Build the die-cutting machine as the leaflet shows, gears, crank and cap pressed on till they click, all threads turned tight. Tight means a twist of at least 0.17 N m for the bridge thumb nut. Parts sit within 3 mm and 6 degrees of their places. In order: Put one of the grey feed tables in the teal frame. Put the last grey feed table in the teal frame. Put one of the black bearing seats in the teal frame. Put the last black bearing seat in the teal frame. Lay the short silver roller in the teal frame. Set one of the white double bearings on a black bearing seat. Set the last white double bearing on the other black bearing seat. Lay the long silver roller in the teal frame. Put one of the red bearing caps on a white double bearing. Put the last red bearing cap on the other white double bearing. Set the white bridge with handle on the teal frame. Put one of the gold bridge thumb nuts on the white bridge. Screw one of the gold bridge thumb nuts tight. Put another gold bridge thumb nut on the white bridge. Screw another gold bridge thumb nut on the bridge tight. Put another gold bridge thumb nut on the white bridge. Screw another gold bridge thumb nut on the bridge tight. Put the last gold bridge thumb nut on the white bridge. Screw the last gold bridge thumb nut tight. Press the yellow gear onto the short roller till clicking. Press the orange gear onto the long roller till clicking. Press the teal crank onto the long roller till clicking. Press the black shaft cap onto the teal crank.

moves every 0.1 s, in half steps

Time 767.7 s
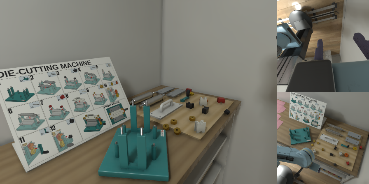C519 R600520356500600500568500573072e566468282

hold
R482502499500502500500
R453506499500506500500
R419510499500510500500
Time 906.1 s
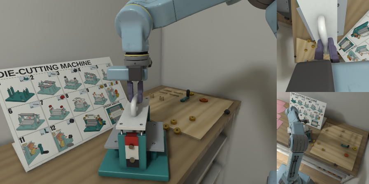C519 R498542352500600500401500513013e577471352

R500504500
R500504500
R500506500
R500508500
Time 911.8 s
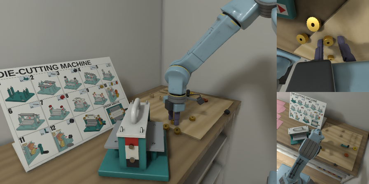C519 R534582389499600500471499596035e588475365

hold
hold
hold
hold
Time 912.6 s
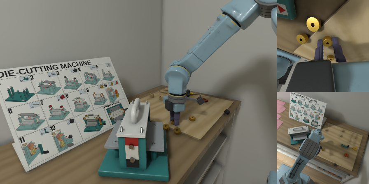C519 R534582389499600500471499596022e588475365

R491450497500490500500
R483438494500474500500
R472438492500460500500
R463444489500450500500
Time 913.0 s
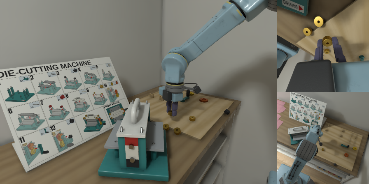C519 R531571388499600500458499591022e591471360

R459450488500442500500
R459456488500440500500
R459456488500442500500
R459458488500442500500
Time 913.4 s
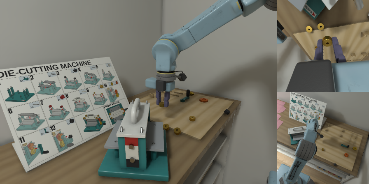C519 R522560385499600500424499565022e590471359

R459458488500440500500e492508514
R459458488500440500500
R459458488500442500500
R457460486500442500500
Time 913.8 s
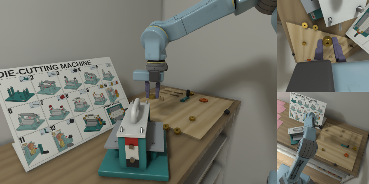C519 R512550382499600500402499519022e587473362

R459458488500442500500
R459458488500440500500
R460460486500442500500
R460466486500442500500
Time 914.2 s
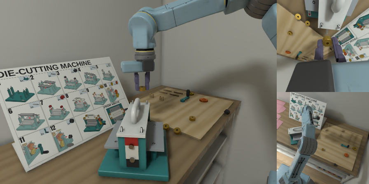C519 R503540379499600500403499474022e582475363

R462474488500444500500
R467496490500454500500
R476514493500466500500
R487532496500482500500
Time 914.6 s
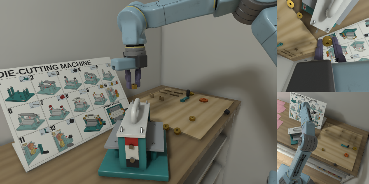C519 R496538377500600500417499445022e576479365

R494540497500492500500e495518520
R499526499
hold
hold
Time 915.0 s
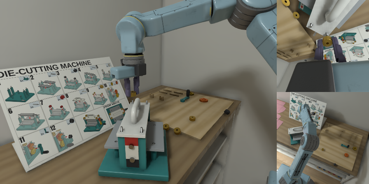C519 R495544376500600500420500440022e575481368

hold
hold
R500500500
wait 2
R500502500
R500506500
R500510500
